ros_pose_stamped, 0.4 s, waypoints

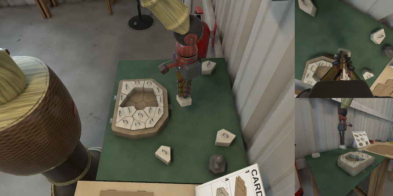R 633 -92 126, 1 -1 -100, 18 -98 1, 3. Base. Camera 436 -567 780, 7 60 -80, 97 -23 -9
pose: {position: {x: 0.6330, y: -0.0924, z: 0.1260}, orientation: {x: 0.996, y: 0.092, z: 0.006, w: 0.004}}
gripper: {position: 0.0028}
base: {forward: 0.0000, left: 0.0000, turn_left: 0.000}

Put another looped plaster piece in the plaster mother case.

pose: {position: {x: 0.5652, y: -0.0602, z: 0.1266}, orientation: {x: 0.937, y: -0.349, z: 0.000, w: 0.002}}
gripper: {position: 0.0000}
base: {forward: 0.0003, left: 0.0008, turn_left: 0.000}
